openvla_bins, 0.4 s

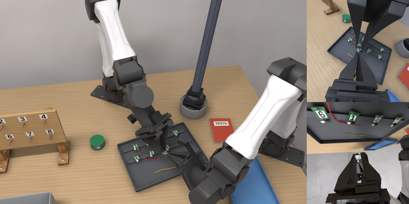R 21 141 857, 54 83 11, 69 -52 50, 17. L 48 154 825, -61 -2 79, 69 -51 51, 5. Camera 795, 0 -70 -71

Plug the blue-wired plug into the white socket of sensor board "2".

128 128 128 128 128 128 23 127 128 129 128 127 129 12
